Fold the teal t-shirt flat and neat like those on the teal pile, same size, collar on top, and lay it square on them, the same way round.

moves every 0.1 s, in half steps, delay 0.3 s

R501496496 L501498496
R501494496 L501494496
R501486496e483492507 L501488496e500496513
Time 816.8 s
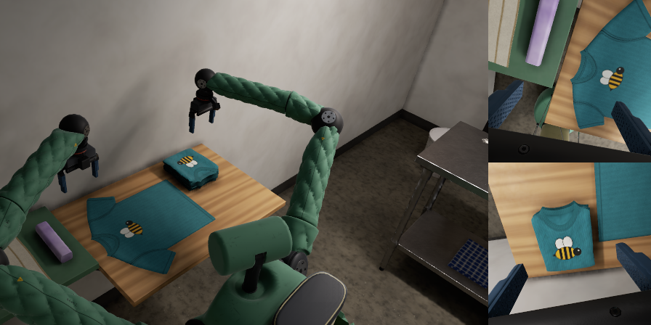C536 R488755656500600500438500421110e605704606 L395754546500600500562500579110e378719422

R501476498e483480507 L501478498e498486512
R499468496e483470507 L501468496e497478514
R499460496e483462507 L501460496e497470514
R501452496e483458507 L499454496e500462513
R501444498e482454504 L499446497e502458513
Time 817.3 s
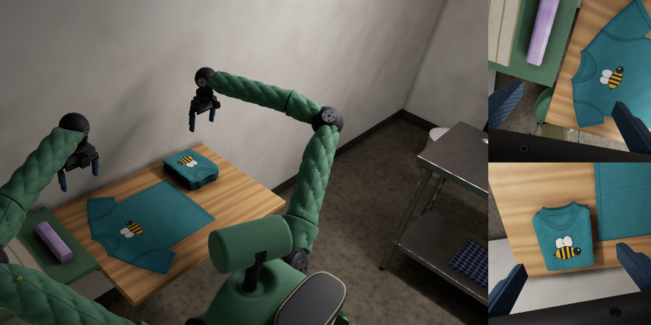C536 R488753656500600500438500421110e605702606 L395753546500600500562500579110e378717422

R501444496e482456504 L501444496e501462515
R501446496e482454504 L501448498e499462515
R501450496e481454506 L501452496e499462515
R499454496e481456506 L499454496e499464515
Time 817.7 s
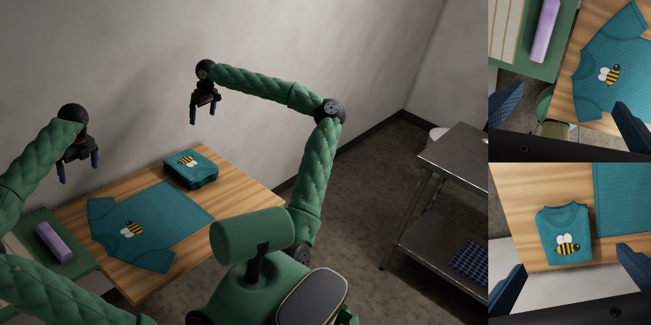C536 R488744656500600500438500421110e605693606 L395743546500600500562500579110e378708422

R499454496e481458506 L499454496e498464512
R501454496e483460507 L501456496e499464515
R501454496e483458507 L501456498e499464515
R501454496e481458506 L501454498e499464515
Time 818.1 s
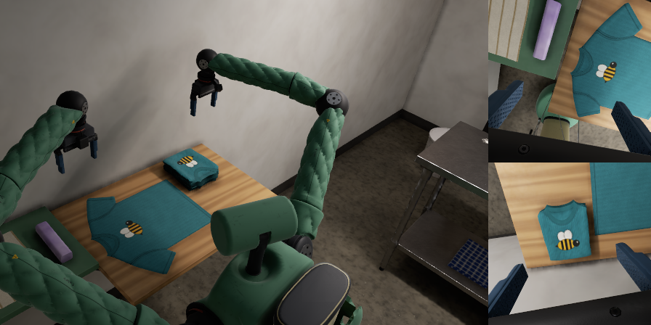C536 R488733656500600500438500421110e605683605 L395732546500600500562500579110e379698422

R501454496e481458506 L501456496e497464514
R499452496e481458506 L501454496e498464512
R499454496e481458506 L499456496e497464514
R501454496e481458506 L499454496e499464515
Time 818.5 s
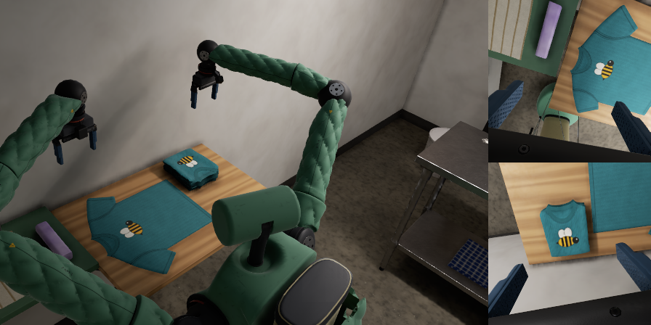C536 R488725656500600500438500421110e605675605 L395724546500600500562500579110e379690422

R501456496e483460507 L501456496e499466515
R501456496e482460509 L501458496e499466515
R501454496e481458506 L501456496e499464515
R501456496e481458506 L499456496e499464515
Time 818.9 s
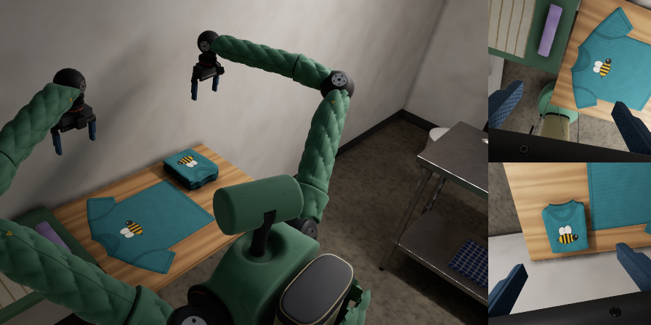C536 R488716656500600500438500421110e605666605 L395715546500600500562500579110e379681422

R499454496e481458506 L501454496e499464515
R499454496e480458508 L501456496e497466514
R501452496e480458508 L501454496e499464515
R501454496e481458506 L499456496e499464515
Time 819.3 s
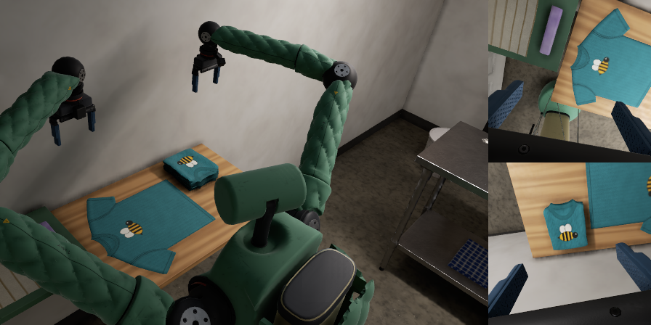C536 R488707656500600500438500421110e605657605 L395706546500600500562500579110e379672422

R501454496e481458506 L501454496e499464515
R501456496e480458508 L501458496e498466516
R501462496e480460508 L501462496e497466514
R501470496e480464508 L499472496e497472514
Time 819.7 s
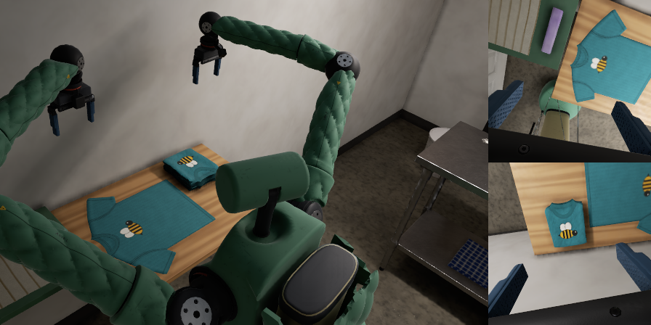C536 R488698656500600500438500421110e605648605 L395697546500600500562500579110e379663421

R501480496e480478508 L499480496e497484514
hold
hold
hold
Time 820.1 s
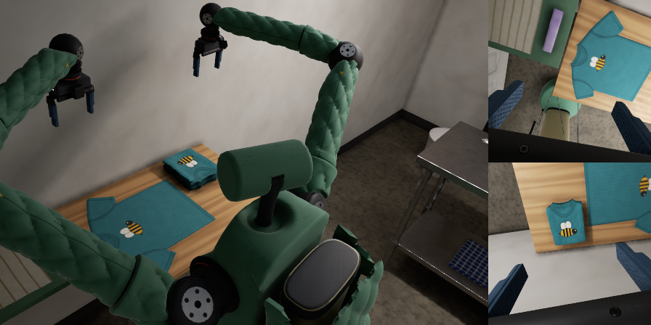C536 R488691656500600500438500421110e606640606 L395690546500600500562500579110e378655421

B500500495
B500500482
L503496497 B500500464
B500500449
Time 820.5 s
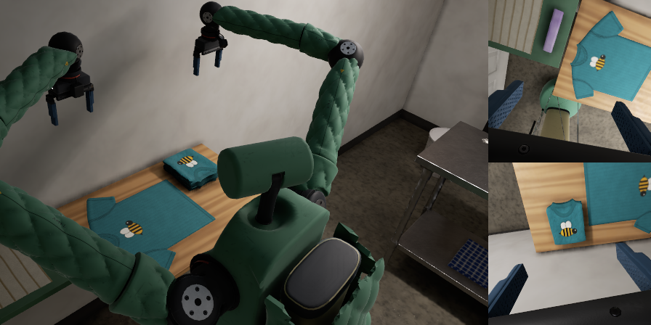C536 R488690656500600500438500421110e606639606 L395689546500600500562500579110e378654421

R506496500 B500500441
B500500439
B500500446
B500500463
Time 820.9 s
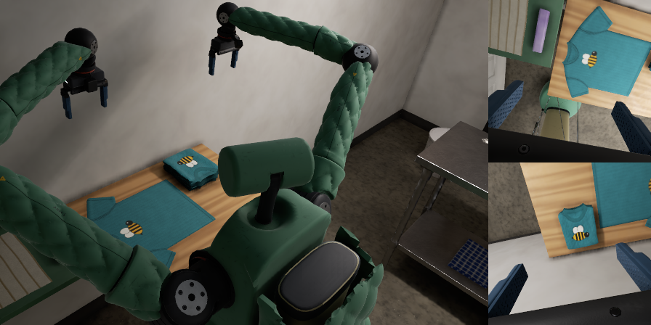C536 R508690660500600500431500427110e621639600 L405689559500600500569500573110e377653437

B500500481
hold
hold
hold
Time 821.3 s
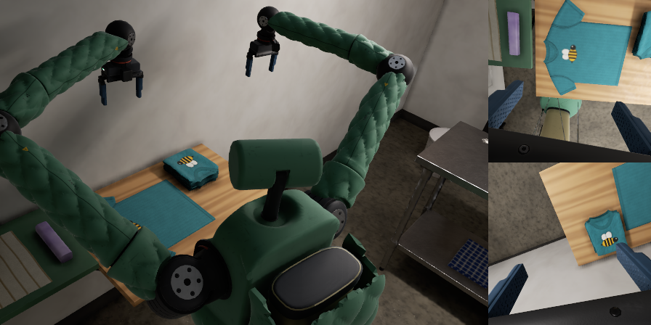C536 R540690665500600500422499438110e643639587 L424689579500600499578501562110e378654462

hold
hold
hold
hold
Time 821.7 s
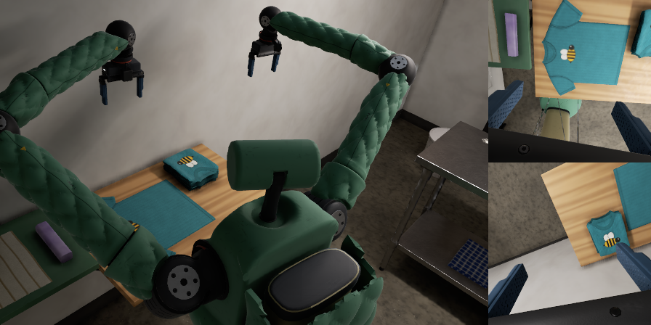C536 R542690664500600500421500439110e644639586 L424689580500600500579500561110e378654464

hold
hold
hold
hold
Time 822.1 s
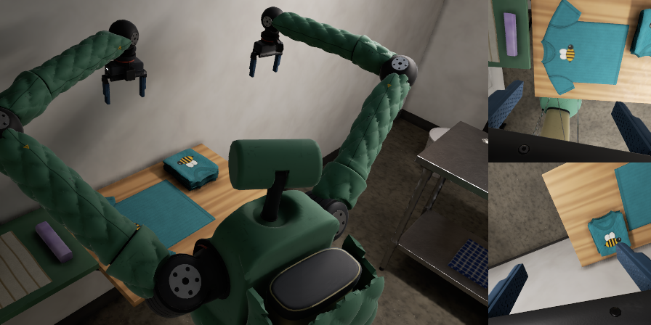C536 R544690664500600500421500439110e645639586 L426689581500600500579500561110e378654464

R505498498
R508496496
R510492497502500501500
R512490496
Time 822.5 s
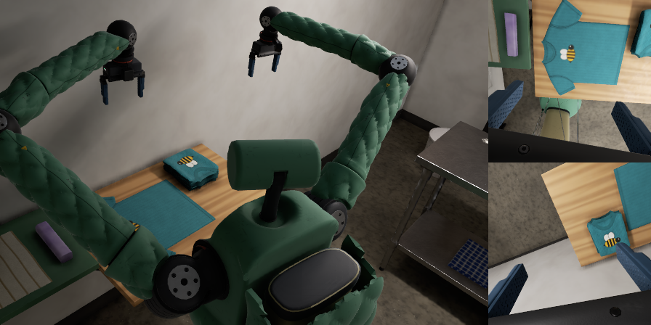C536 R542690664500600500421500439110e644639586 L425689580500600500579500561110e378654464

R514490496504500501500
R518490496
R524490498504500499500
R529490497504500499500
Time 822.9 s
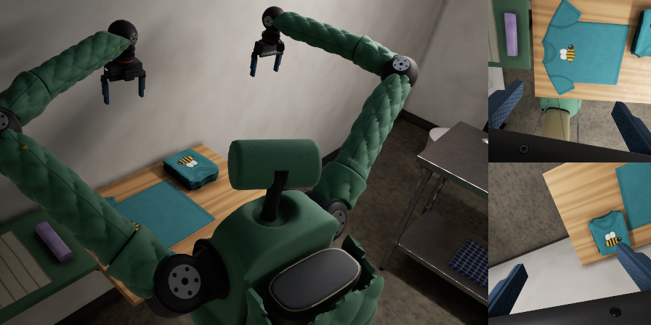C536 R545689664500600500421500439110e646639586 L425689581500600500579500561110e378654464

R530488498506500502500e508502496
R535488497506500502500
R537486498506500502500
R537488496506500500500
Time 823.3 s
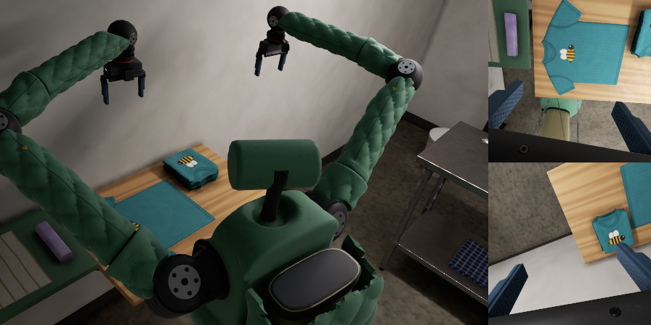C536 R549688665500600503421501439110e650641584 L425689581500600500579500561110e378654464

R539490497508500501500
R544490496508500503500e522512491
R544490496508500503500
R544490496508500503500
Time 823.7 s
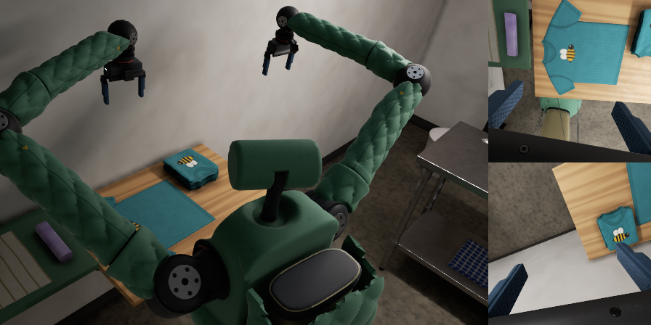C536 R557686665498600507421503439110e657643581 L425689581500600500579500561110e378654464

R546492497508498501500
R546494495508498501500e527520490
R544494494509498503500e527520488
R544494494509498503500
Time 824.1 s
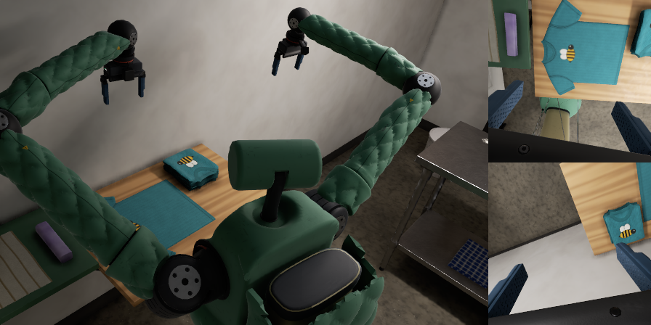C536 R565685665496599512421504439110e665648577 L425689581500600500579500561110e378654464

R542498494509498503500
R541500493509498503500
R539502492509498503500e528534493
R534502493512496502500e526534492
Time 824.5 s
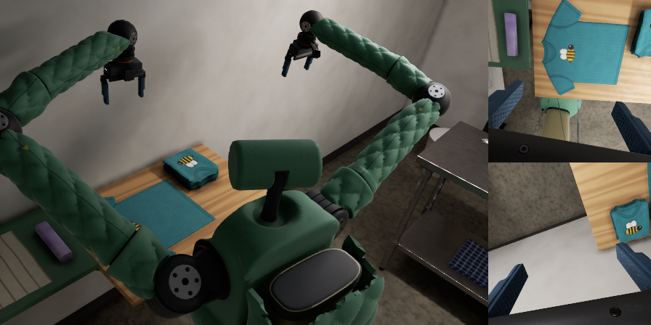C536 R574685665494598519422507438110e674654573 L425689581500600500579500561110e378654464

R530502492512496502500e525538496
R526504492511496504500e522542499
R524504493511494504500
R520506492511494504500
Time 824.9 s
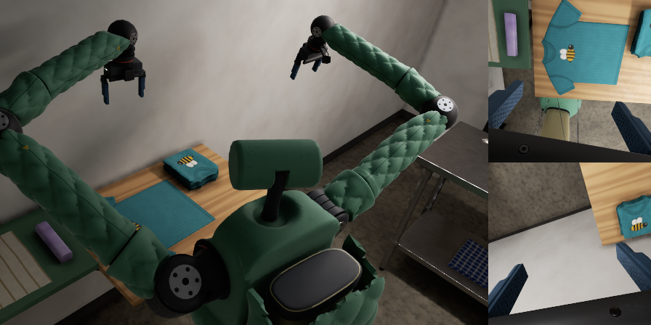C536 R583685665491596525422509437110e683664570 L425689581500600500579500561110e378654464

R515508493512494502500
R511510493512492502500
R506512494511492504500e510548508
R501518496509490503500e507548511
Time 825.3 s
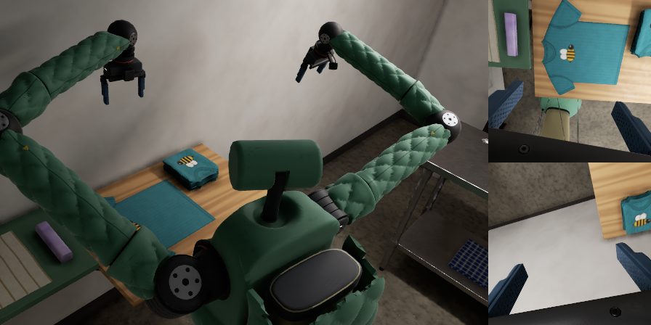C536 R588687664487593533425512435110e689676569 L425689581500600500579500561110e378654464

R498526499508490503500e503552516
R494540504504488501500e498560523
R491554507499486502500e492566529
R481568512496484501500e484576539
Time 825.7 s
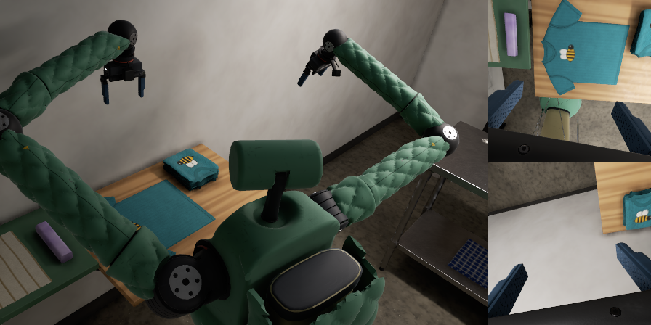C536 R590690664482590540429516432110e693688570 L425689581500600500579500561110e378654464

R469582515494480500500e473594554
R459592515490478499500e459610564
R449596514488476498500e449620573
R437598512489474496500e438616576
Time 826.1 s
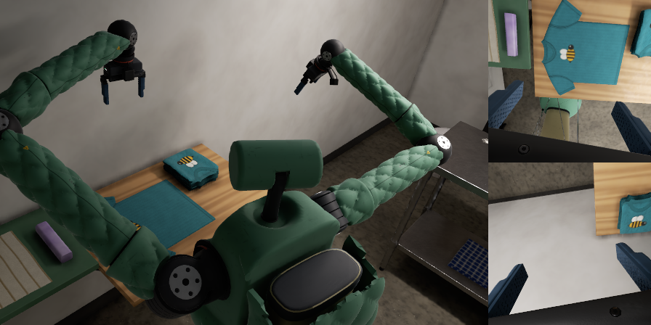C536 R587702667476589538436515425110e692701574 L425689581500600500579500561110e378654464

R428592507489472496500e433604570
R417584501491470495500e428592568
R412576497491470495500e422578566
R405570492491470495500e419572563
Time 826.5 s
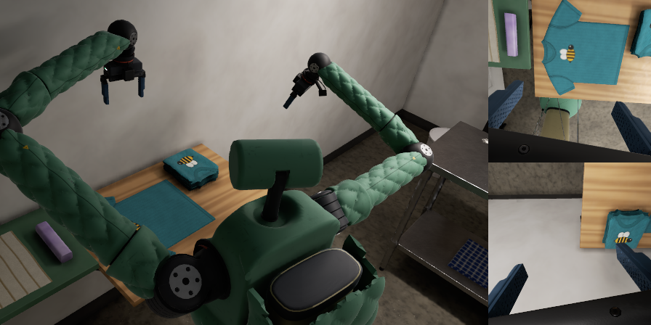C536 R578719671473592528448510415110e685718585 L425689581500600500579500561110e378654464

R405562488494470494500e418558558
R400560484494468494500e414552557
R400552482496468494500e411544556
R400544478496470492500e409536553
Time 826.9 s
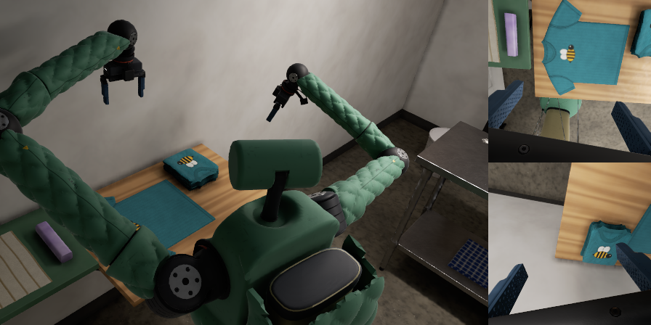C536 R559739671472595514470505405110e671733597 L425689581500600500579500561110e378654464

R401536474498470493500e411528549
R402532472499470491500e409522547
R404528471501470492500e408516544
R409522470501470492500e412512539
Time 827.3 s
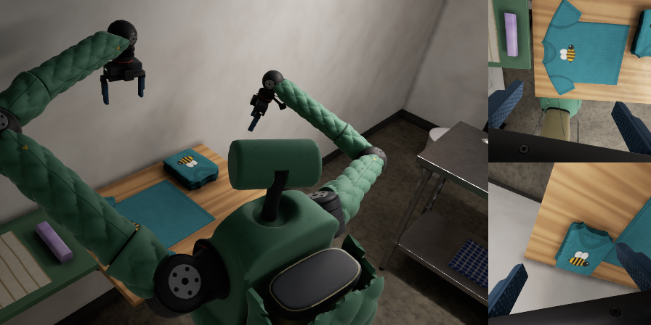C536 R537751668475597504493502400110e655741607 L425689581500600500579500561110e378654464

R416518468501472492500e416512534
R418516467501474492500e417506532
R423512467503474492500e420500529
R428508469503476492500e423498526
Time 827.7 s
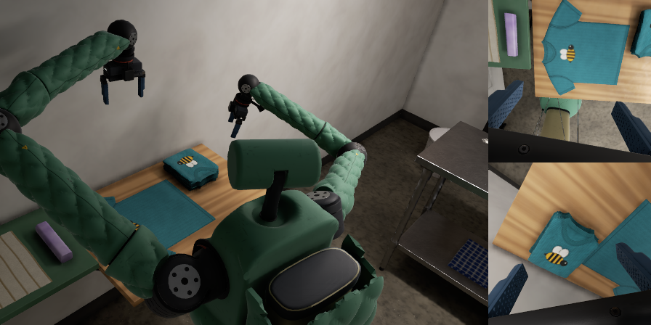C536 R517758662481598498515501401110e639743615 L425689581500600500579500561110e378654464

R434506471503478492500e424496524
R438504470503478492500e431494520
R443502469505480493500e432492519
R449502471505482493500e437490516
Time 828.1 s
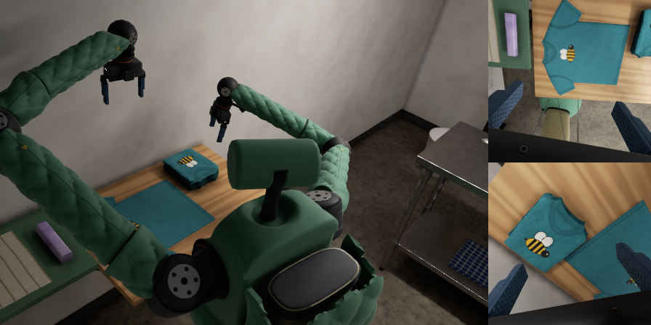C536 R501762656487599496533501406110e624742620 L425689581500600500579500561110e378653464

R455500476503484492500e440496513
R461500478502484494500e443494512
R463498479504486495500e450494510
R471498481504488495500e457492508
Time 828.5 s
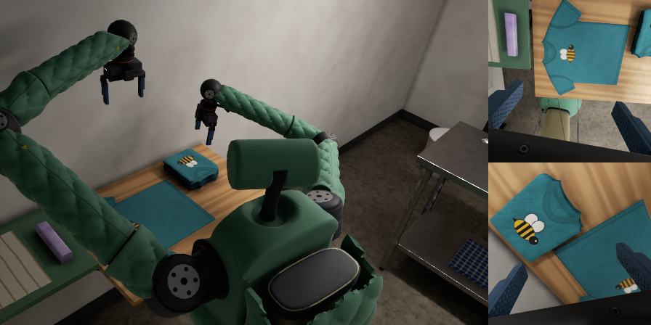C536 R490763651493600497546501411110e612740624 L425689581500600500579500561110e378653464

R476496485501490496500e459494507
R479496486501492496500
R483498488
R489496490503496499500
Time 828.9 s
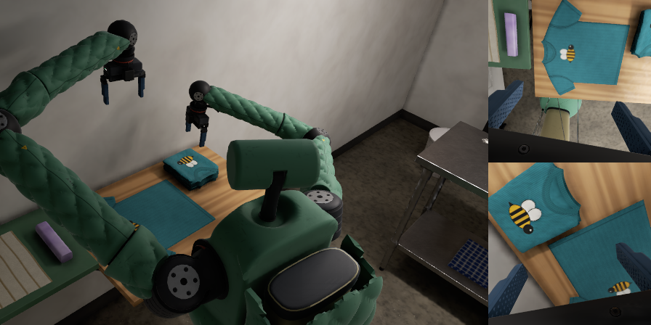C536 R481764646498600499556500417110e604738626 L425689581500600500579500561110e379653464

hold
R498496495
hold
hold
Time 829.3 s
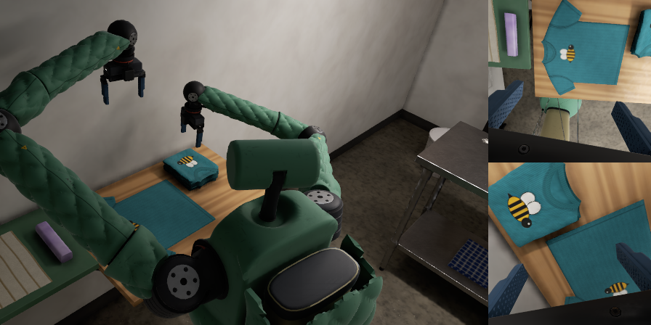C536 R478764645500600500559500419110e600737626 L425689581500600500579500561110e379653464

hold
hold
hold
R500494494
R500492494
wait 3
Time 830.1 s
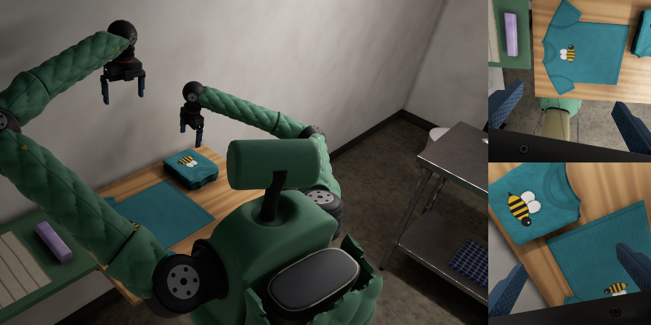C536 R478764644500600500560500420110e600737626 L425689581500600500579500561110e379653464

R499500496 L498504495500496500500
R498502495500498500496 L496514494500492500496
R495506496 L492530493500486500500
R493510495500498500492 L487542493500480500493
R489516494500498500500 L482556492500474500500e488524504
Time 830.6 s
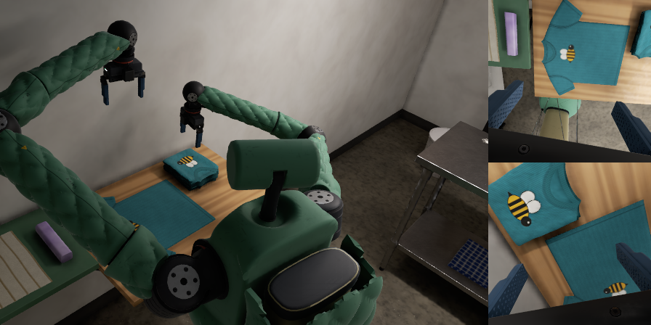C536 R478764644500600500560500420110e600737626 L425690581500600500578500562110e378653464

R489518494500498500495 L480566491500470500495e485528501
R487522495500496500500 L479574488502466501500e484530498
R487524495500496500495 L479580488502462501496e484534503
R487524493500496500500 L478580490500460500500e484534503
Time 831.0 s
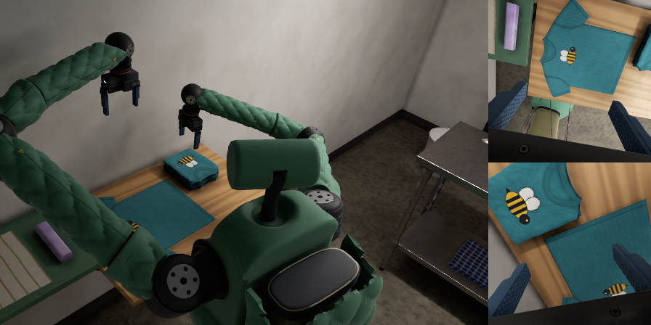C536 R476767643500600500561500421097e599738626 L422700580500600499568501574097e376656462

R489522494500496500495 L478582490500462500494e485536505
R487522495500496500500 L478580490500462500500e485536505
R487524495500496500495 L478582490501462498496e485538505
R487524493 L476582490502462501500e485536505
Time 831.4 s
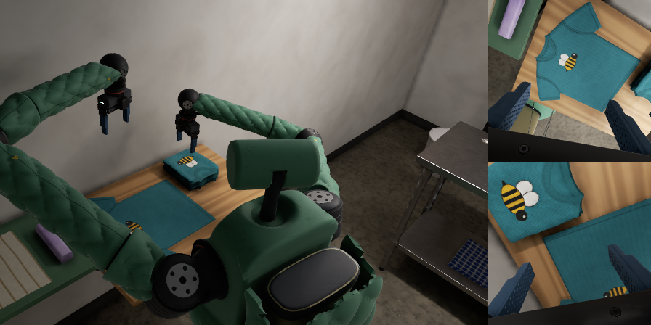C536 R473773643500600500564500423087e597740626 L418717578500600499545501589087e373661460

R487524493502496501496 L476580490502462501495e487538508
R486524493502496501500 L477582488500460500500e488538511
R487524493501496498494 L476584490500462500495e490538511
R487524495500496500500 L477582492500462500500e491538514
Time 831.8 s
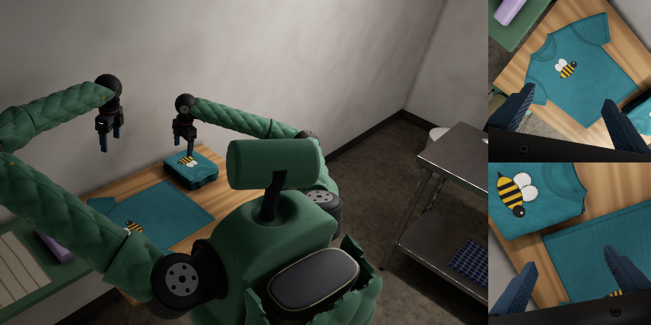C536 R471778642500600499565500424078e595742626 L413735577500600500519500598078e370667458

R487522495500496500496 L478584490500462500495e491540514
R487522495500496500500 L478580490502462501500e491540514
R487524493500496500495 L478582490502462501495e491540514
R487524493500496500500 L478582490500462500500
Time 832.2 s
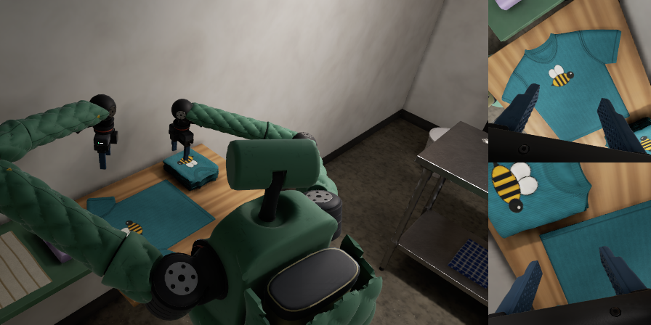C536 R468783642500600500568500426072e593745625 L409751576500600500494500600073e367673457

R487524493500496500495 L478582490500460500495
R489524496500496500500 L478582490502462501500
R489524496500496500496 L478578490502462501496e496538518
R489522496502496501500 L480576491500464500500
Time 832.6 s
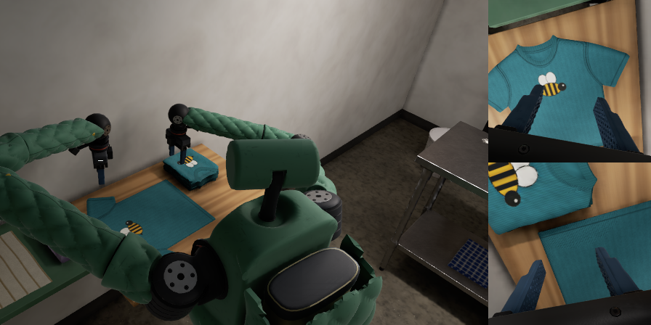C536 R465790641500600499570499429058e591747625 L403771574500600500463500593058e365680457

R489518494502496501497 L481566493500468500497
R491516495e477506498 L484562492500472500500
R493514495500498500500 L487552493502476501500
R495508496 L491534495502482501500
